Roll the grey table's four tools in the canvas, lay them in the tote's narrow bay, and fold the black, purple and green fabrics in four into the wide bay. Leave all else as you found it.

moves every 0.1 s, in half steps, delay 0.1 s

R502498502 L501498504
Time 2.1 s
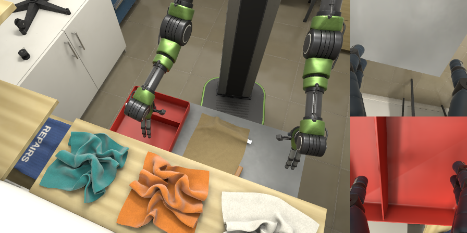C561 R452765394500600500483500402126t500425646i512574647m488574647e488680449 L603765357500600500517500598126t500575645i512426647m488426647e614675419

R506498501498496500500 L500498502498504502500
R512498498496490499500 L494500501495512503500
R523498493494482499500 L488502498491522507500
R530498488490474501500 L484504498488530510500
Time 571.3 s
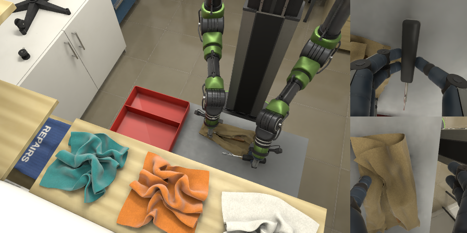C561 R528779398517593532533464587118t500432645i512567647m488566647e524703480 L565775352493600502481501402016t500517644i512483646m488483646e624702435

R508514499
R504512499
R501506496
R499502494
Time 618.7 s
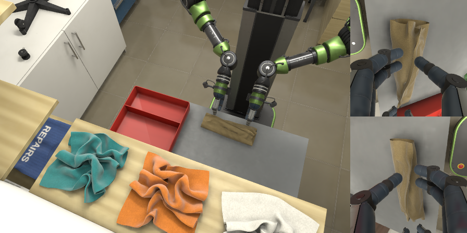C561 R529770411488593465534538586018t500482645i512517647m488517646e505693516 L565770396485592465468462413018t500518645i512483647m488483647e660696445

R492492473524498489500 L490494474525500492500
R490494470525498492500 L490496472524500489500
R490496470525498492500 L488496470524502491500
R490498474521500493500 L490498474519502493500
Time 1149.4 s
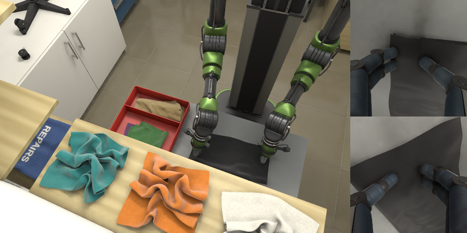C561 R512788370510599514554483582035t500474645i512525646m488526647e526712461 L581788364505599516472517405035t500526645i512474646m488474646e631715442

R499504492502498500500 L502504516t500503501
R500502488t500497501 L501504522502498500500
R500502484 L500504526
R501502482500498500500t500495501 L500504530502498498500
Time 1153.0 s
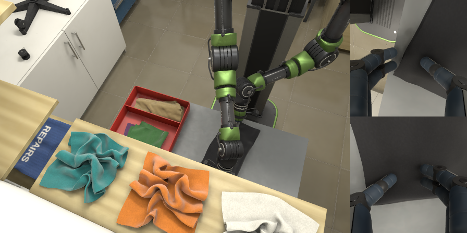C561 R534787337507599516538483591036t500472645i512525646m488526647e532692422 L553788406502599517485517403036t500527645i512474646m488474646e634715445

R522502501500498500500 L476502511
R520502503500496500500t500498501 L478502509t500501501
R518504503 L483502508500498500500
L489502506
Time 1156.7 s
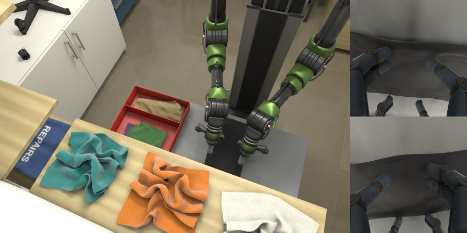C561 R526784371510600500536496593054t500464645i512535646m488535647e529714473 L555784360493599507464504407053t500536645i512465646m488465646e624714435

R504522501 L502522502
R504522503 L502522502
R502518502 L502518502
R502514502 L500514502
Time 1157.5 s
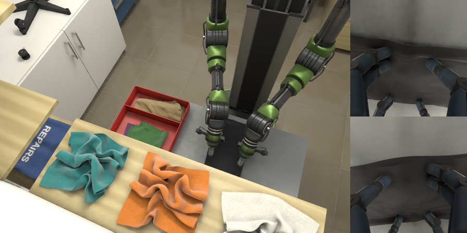C561 R527788370510599499536497593053t500464645i512535646m488535647e529714471 L555788359492599507464503407053t500535645i512465646m488465646e623714434

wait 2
Rt500498501i500500501 Lt500503501
Rt500501500i500498500m500498500 Lt500500501i500503500m500502500
R501506504504500499500t500505500i500496500m500496500 Lt500495500i500504500m500504500
Rt500511498i500492499m500492499 L502508502504500499500t500490498i500508499m500508499
Rt500517496i500488498m500488498 Lt500483496i500512498m500512498
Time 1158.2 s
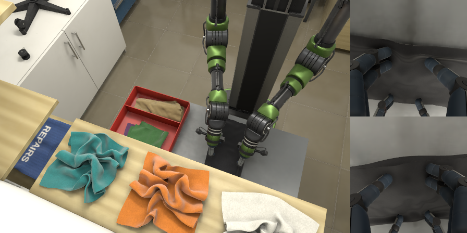C561 R527788370510599499536497593049t500466645i512533646m488533647e529714471 L555788359492599506464503407049t500533645i512467646m488468646e623714434

R501506506504498499500t500517495i500487497m500487497 Lt500483496i500513498m500512498
R501504504504498499500t500513497i500488498m500489498 L503506507504502499500t500487497i500511498m500511498
R500502502t500506499 L501502504504502499500t500493499i500509499m500508499
R500502502502500498500t500501502i500497501m500497501 Lt500498501i500505500m500504500
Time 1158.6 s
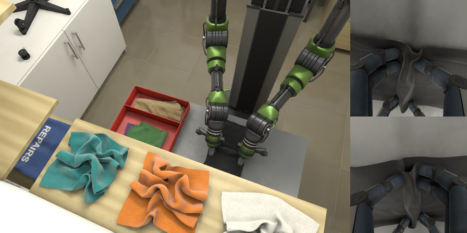C561 R527789370511599501536495593018t500485641i512520644m488519644e529714471 L555789360493599509464506407019t500516641i512479644m488481644e623714434

Rt500498502m500500501 L500502500502500498500t500501502i500502501m500501501
R500500502502500498500t500496502i500501501m500502501 Lt500503502i500499501m500498501
Rt500493503i500505502m500504502 Lt500508504i500495503m500496502
R500502500502500500500t500491504i500504503 L502502502502500500500t500510504i500497503m500496502
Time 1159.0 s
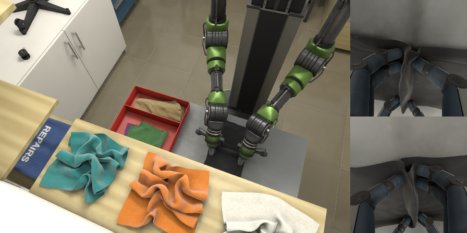C561 R527789371512599503536493593017t500484642i512518644m488518645e529714470 L555789360494599510464507407016t500514642i512481644m488482645e622713433

R500502500502500500500t500494503i500501502m500500501 Lt500507503i500500502m500499501
Rt500500501i500498500m500497499 Lt500500501i500502500m500503500
R500504500502500498500t500507498i500492498m500491498 L500506502502500498500t500493498i500506498m500508498
Rt500513495i500488496m500488496 Lt500487495i500511496m500512496
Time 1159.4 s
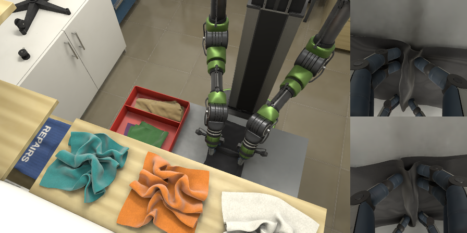C561 R527789370512599503536493593019t500483644i512520646m488519646e529714469 L555789359493599510464507407019t500517644i512480646m488481646e622713433

L501506504504502499500t500488495i500511496m500511496
R499502504502500500500t500509497i500492498m500492498 Lt500491497
Rt500505499i500495499m500495499 Lm500506498
Ri500496499m500495499 Lt500495499i500505499m500505499
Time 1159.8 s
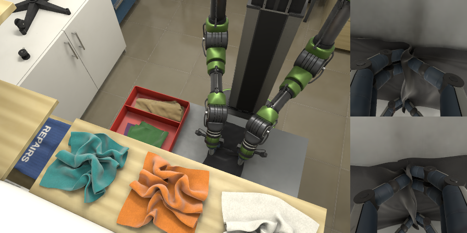C561 R527789370512599505536491593000t500494640i512510643m488509643e529714469 L555789360494599512463509408001t500507640i512488643m488490643e621713432

Ri500496499m500496499 Lt500495499i500505500
Rt500502500i500498500m500497500
Rt500500502i500499501m500499501 Lt500496499i500504500m500504499
Rt500498502i500501501m500500501 Lt500498500i500503500m500502500
Ri500500501 Lt500499501i500501500m500501500
Rt500501500i500497500m500497499 Lt500498500i500502500m500502500
Rt500502500 Li500503500
Lt500497499m500504499
Ri500497499m500496499
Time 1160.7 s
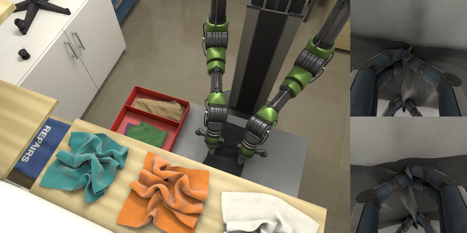C561 R527789370512599505536491593000t500494642i512510645m488509645e529714468 L555789360494599512463509408001t500507642i512489645m488490645e621713432

Rt500503499
hold
Ri500496499
R502502502
R502500502 L502500502
R502496502 L502496502
R502490502498500500500 L502488502t500496499i500504499
R502482502m500496499 L502482502498498502500
R502478502496500499500t500500501i500499500m500498500 L502478502496498501500m500504499
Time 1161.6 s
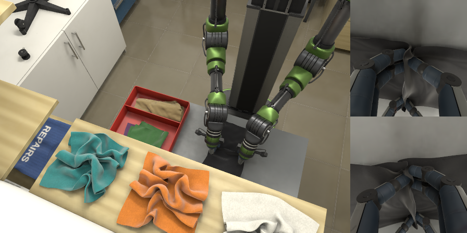C561 R527788370512599505536491593000t500494642i512508645m488508645e529714469 L555788360494599513463510408000t500507643i512489645m488491645e622713432

R500478502496500501500t500498502i500501501m500500501 L502480502496500501500
R500478502496500501500 L500480502496500501500
R500480502496500501500t500500501m500499500 L500480502i500504499
R502484502t500501500i500499500 L500482502498500502500t500495498
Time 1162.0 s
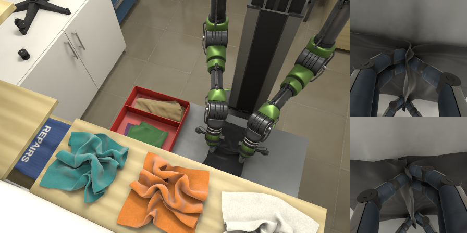C561 R527784371512599502536494593000t500492644i512509646m488508646e529714471 L555784360493599510464507407000t500507643i512489645m488491645e623714434

R502488502498500500500 L500486502498500502500
Rt500501500m500499500
Ri500499500 Lm500505498
Rm500498500
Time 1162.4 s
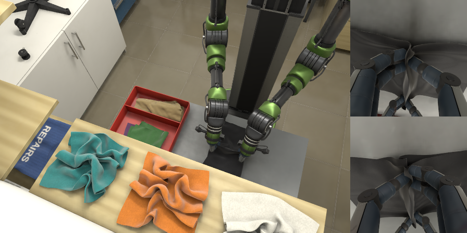C561 R527782371512599501536495593000t500493644i512508646m488508646e529714472 L555782360492599509464505407000t500507643i512489645m488491645e624714435

Rt500502500i500499500 L502500500
Rt500502499
Ri500498500m500498499
Rt500502499
L500498502
R500494502 L500494502
R500490502 L500488502
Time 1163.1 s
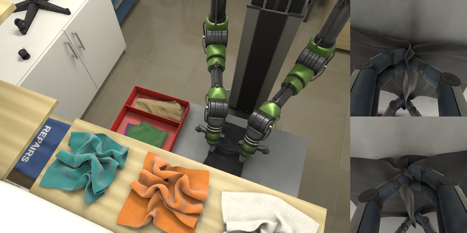C561 R527782371512599501536495593000t500493644i512508646m488507646e529714472 L555782360492599509464506407000t500507643i512489645m488491645e624714435

R500484502498500502500 L502482502498500502500
R502480502 L502478502
R502476502 L502478502
R502476502498500500500 L502476502498500500500
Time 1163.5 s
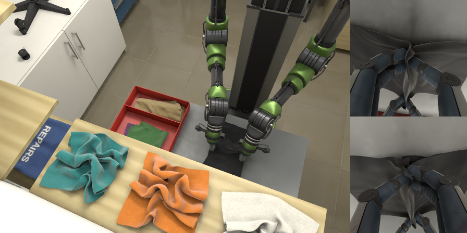C561 R527780371511599500536496593000t500493644i512507646m488507646e529714473 L555779360492599508464504407000t500507643i512489645m488491645e624714435

R500476502 L500476502
R500478502498500502500 L500476502498500502500
R500476502498502502500 L500474502
R502478502 L502476502498500502500
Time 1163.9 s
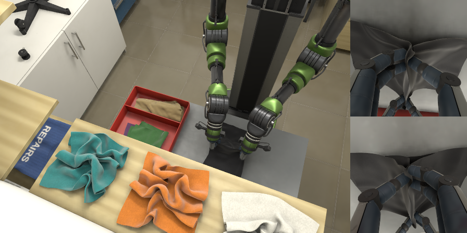C561 R527776371511599499536497593000t500493644i512507646m488507646e529714474 L555775360491599507463503407000t500507643i512489645m488491645e625714436

R502480502498500500500 L502478500
R502486500 L502486500
hold
R500496500 L500496502
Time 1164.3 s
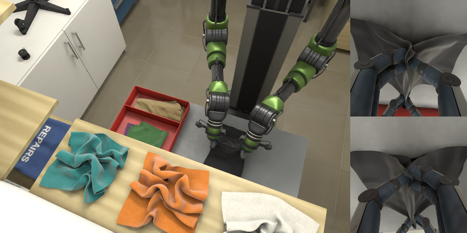C561 R527773371511599498536498593000t500493644i512507646m488507646e529714475 L555772360491599506463502407000t500507643i512489645m488491645e625714437

hold
hold
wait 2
R502502502 L502502502
R502508502 L502506500
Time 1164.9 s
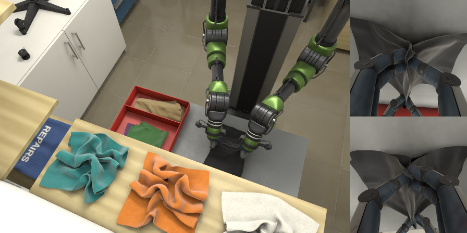C561 R527772370511599498536498593000t500493644i512507646m488507646e529714475 L555772360491599506463502407000t500507643i512489645m488491645e625714436

R502516502 L500512500
R500520502 L500514500
R500522502 L500516502
R500522502 L500518502
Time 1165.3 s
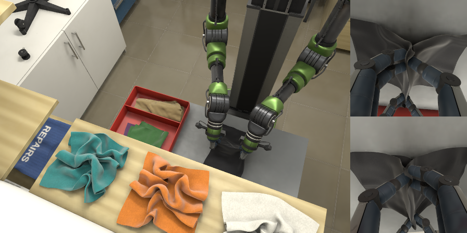C561 R527775371511599498536498593000t500493644i512508646m488507646e529714475 L555774359491599506463503407000t500507643i512489645m488491645e625714436

R502524502 L500518502
R502524502500500498500 L502518502502500500500
R500524502 L502518502
R500522500 L500518502
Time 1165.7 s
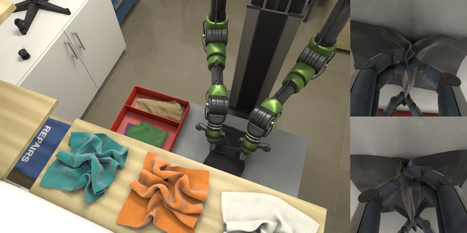C561 R527780371512599498536497593000t500493644i512508646m488507646e529714474 L555778360491599507463503407000t500507643i512489645m488491645e625714436

R500518500 L500514500
R502514502 L500510502500500498500
R500508502500500500500
hold
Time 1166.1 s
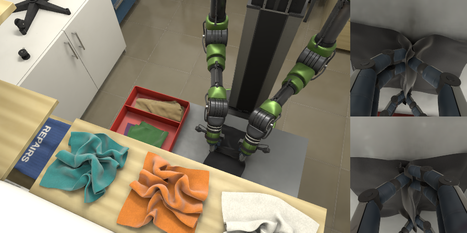C561 R527783370512599498536497593000t500493644i512508646m488507646e529714473 L555780360491599507463504407000t500507643i512489645m488491645e625714435

L502500502
R502498502
hold
hold
hold
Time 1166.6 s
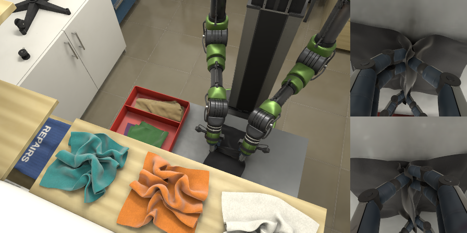C561 R527783371512599498536497593000t500493644i512508646m488507646e529714473 L555780360492599507463504407000t500507643i512489645m488491645e624714435

hold
R504500501500500498500t500500499i500500499m500499500
R510500499t500492501i500507501m500507501
R515500496t500494501i500505501m500505501
R517502496501500496500t500486502i500513501m500513501
R515506496t500495501i500504500m500505500
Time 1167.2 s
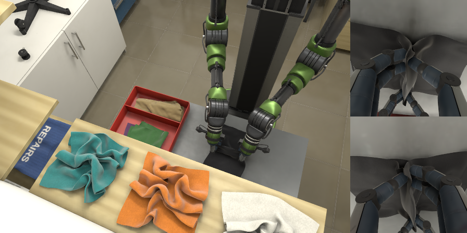C561 R528783370513599499536497593005t500488645i512511646m488511647e529714473 L555780360492599507463504407000t500507643i512489645m488491645e624714435

R510512498501500496500t500489500i500510500m500511500
R507516497501500496500
R504518499
R502518500
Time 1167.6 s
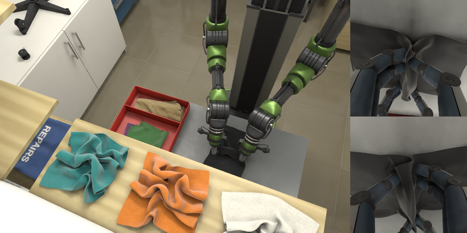C561 R530786369515599499536495593026t500478646i512520647m488521647e529714471 L555780360492599507463504407000t500507643i512489645m488491645e624714435

R500516502
R500514502
hold
hold
